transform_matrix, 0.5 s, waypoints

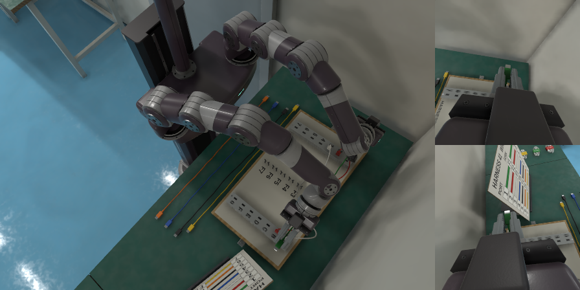R 577 -252 283, -1 -80 -60, -100 0 1, 15. L 575 255 283, 0 80 -60, 100 0 -1, 15. Base. Camera 614 -427 1305, -35 26 -90, 75 66 -10
right matrix: 0.012 -1.000 -0.005 0.577 -0.595 -0.003 -0.804 -0.252 0.803 0.012 -0.595 0.283; gripper: 0.015
left matrix: 0.012 1.000 -0.003 0.575 0.600 -0.005 0.800 0.255 0.800 -0.012 -0.600 0.283; gripper: 0.015
base: 0.000 0.000 0.000

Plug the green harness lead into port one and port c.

right matrix: -0.194 -0.981 -0.004 0.568 -0.599 0.121 -0.792 -0.246 0.777 -0.152 -0.611 0.210; gripper: 0.000
left matrix: -0.197 0.980 0.001 0.574 0.603 0.120 0.789 0.250 0.773 0.156 -0.615 0.210; gripper: 0.000
